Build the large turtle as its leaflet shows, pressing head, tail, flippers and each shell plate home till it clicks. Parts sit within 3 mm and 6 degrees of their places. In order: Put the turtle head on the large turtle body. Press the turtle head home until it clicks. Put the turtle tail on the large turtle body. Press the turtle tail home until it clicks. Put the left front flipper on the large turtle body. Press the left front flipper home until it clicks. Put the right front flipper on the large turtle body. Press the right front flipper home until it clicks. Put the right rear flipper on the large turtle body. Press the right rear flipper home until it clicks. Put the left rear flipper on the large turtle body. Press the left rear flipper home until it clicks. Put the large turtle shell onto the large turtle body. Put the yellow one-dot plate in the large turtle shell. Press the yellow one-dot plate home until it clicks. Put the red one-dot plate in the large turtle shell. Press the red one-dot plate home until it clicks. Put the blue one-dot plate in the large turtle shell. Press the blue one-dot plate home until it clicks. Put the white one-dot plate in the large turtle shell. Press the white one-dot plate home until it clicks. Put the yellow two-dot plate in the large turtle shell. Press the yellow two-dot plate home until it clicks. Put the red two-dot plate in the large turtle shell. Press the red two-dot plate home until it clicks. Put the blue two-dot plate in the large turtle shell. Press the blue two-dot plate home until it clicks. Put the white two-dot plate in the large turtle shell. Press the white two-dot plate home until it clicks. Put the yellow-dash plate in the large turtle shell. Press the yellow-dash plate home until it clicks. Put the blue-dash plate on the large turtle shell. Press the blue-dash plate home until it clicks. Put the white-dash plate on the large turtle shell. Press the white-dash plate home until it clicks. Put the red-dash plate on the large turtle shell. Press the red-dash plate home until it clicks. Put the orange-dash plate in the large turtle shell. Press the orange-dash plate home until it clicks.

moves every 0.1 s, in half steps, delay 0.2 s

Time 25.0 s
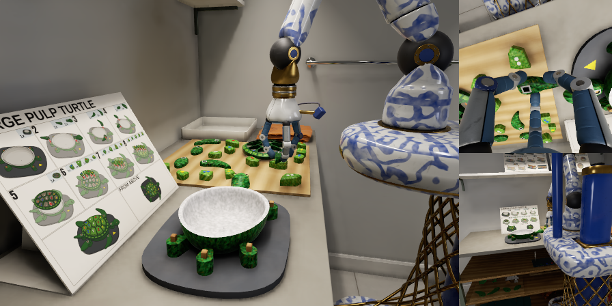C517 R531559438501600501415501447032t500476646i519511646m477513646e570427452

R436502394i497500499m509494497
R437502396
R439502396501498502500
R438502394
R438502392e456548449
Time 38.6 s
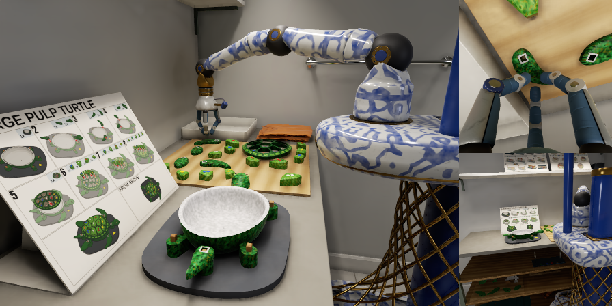C517 R477571561500600500409500458014t500485647i514508647m487507647e543486519

R500518500t500505500i495497500m505497500
R500512500t500505500i494497499m505497499
R500506500t500505500i494497499m505497499
R501506497t500503499i496498498m504498498
R499506492t500508495i489493493m511493493
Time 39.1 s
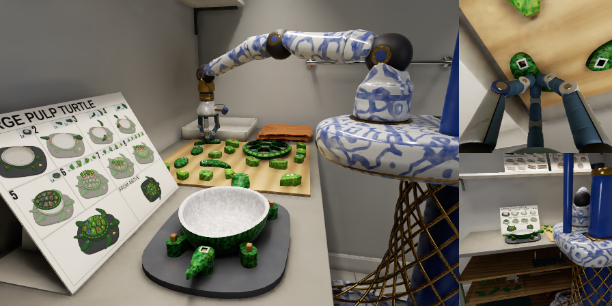C517 R477575561500600501409500458001t500492647i507504647m493504647e543488520

R499506484t500519488i476486482m524486482
R497506478t500527481i467481470m533481470
R497504478498500501500i468481470
R497504484i468482470
R498502492
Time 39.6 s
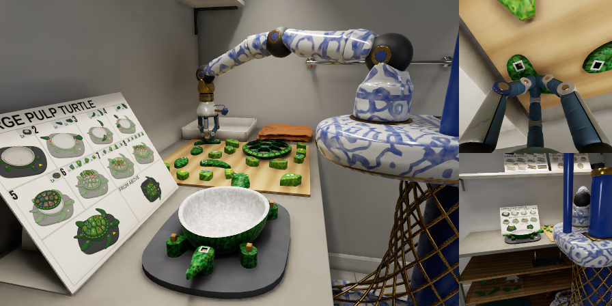C517 R477575558500600501409501458000t500494646i505503646m495503646e543485519

R499490498
R500480500
R500482500
hold
hold
